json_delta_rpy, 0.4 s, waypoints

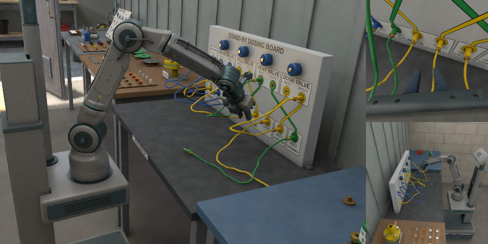R 618 -168 130, 58 24 -77, 37 -93 -1, 28. Base. Camera -188 -1175 604, 44 82 -37, 89 -46 4

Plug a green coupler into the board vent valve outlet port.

{"arm": {"position": {"x": -79.9, "y": 3.8, "z": -27.1}, "rotation": {"roll": -0.1, "pitch": 0.4, "yaw": 27.2}}}
